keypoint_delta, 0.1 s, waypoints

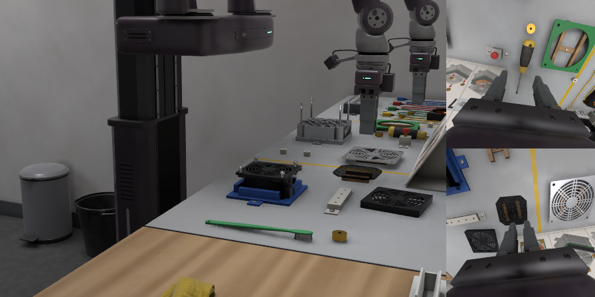R 302 236 1183, -1 100 0, 40 0 92, 17. L 524 226 1540, 1 100 0, 38 0 92, 55. Base. Camera 1163, 0 23 97, 100 0 0

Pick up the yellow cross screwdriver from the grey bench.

R500500500500500500500500500 L500500500 B500500500
